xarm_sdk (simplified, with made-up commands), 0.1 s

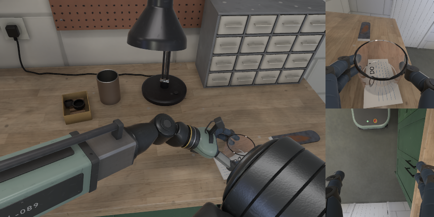R 474 95 1161, 0 0 -100, 0 100 0, 126, tips 0 -75 146, 12 74 147, -12 74 147. L 667 430 969, 90 -2 -45, 0 -100 5, 71, tips 0 46 146, 12 -42 146, -12 -44 146. Camera 387 38 1547, 11 70 -70, 99 -12 4
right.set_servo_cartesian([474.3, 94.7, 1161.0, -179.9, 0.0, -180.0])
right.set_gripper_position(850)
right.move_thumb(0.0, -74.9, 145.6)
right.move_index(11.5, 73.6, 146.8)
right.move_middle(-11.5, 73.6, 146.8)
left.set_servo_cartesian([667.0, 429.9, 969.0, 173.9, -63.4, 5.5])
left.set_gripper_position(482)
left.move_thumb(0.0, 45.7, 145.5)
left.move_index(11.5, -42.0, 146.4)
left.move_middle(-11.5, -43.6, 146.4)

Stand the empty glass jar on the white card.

left.set_servo_cartesian([678.1, 424.5, 956.8, 179.0, -64.9, -0.2])
left.set_gripper_position(382)
left.move_thumb(0.0, 31.9, 144.6)
left.move_index(11.5, -30.8, 145.6)
left.move_middle(-11.5, -31.4, 145.6)
